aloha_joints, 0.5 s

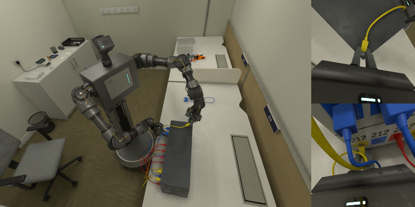R joints 48 7 -104 91 -1 -63 -96, 466 90 38, 61 35 -71, 49 -87 0, 15. L joints 101 17 -129 68 -52 35 -147, 620 187 225, -11 -22 -97, -91 41 1, 15. Torso joints 806. Base. Camera 924 -429 1127, -51 49 -71, 75 66 -9
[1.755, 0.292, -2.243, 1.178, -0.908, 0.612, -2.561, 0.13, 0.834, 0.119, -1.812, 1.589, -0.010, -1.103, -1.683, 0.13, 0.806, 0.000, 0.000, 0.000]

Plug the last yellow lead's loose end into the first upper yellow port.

[1.735, 0.285, -2.252, 1.150, -0.896, 0.618, -2.573, 0.00, 0.842, 0.101, -1.810, 1.539, 0.001, -1.066, -1.685, 0.00, 0.806, 0.000, 0.000, 0.000]
